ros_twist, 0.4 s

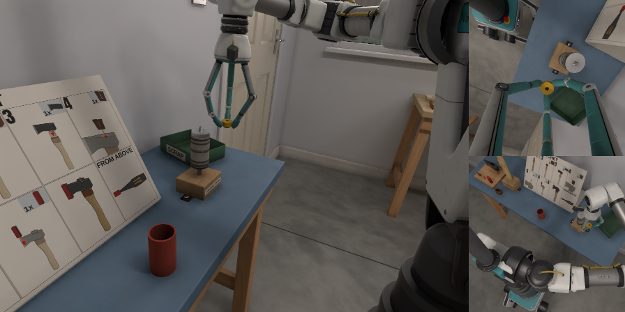R 441 -256 164, 0 0 -100, 97 -23 0, 24, tips 0 -18 200, 16 10 199, -16 10 200. Camera 246 392 392, 23 -87 -43, -95 -29 8

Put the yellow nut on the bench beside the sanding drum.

twist: {linear: {x: -0.047, y: -0.070, z: -0.218}, angular: {x: -0.01, y: 0.01, z: -0.43}}
gripper: {position: 0.009}
thumb: {thumb_x: 0.000, thumb_y: 0.000, thumb_z: 0.000}
index: {index_x: 0.000, index_y: 0.000, index_z: 0.000}
middle: {middle_x: 0.000, middle_y: 0.000, middle_z: 0.000}
